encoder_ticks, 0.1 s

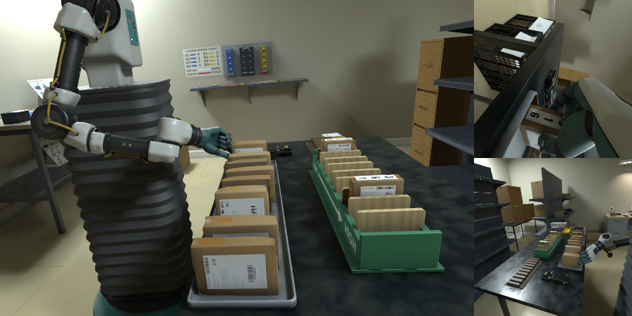R joints -24 18 100 -95 32 32, 375 -169 804, 84 -9 -53, 11 99 0, 24, tips 15 20 124, 15 74 125, 6 43 74, -9 40 66, -21 39 59. Torso joints 381. Base. Camera 400 -1098 1093, -1 95 -31, 100 -1 -9
1778,2258,3181,965,2410,2407,24,15,20,124,15,74,125,6,43,74,-9,40,66,-21,39,59,381,0,0,2048

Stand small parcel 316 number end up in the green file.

1779,2259,3180,966,2410,2408,23,15,22,124,15,72,125,6,43,74,-10,40,66,-22,39,59,381,0,0,2048
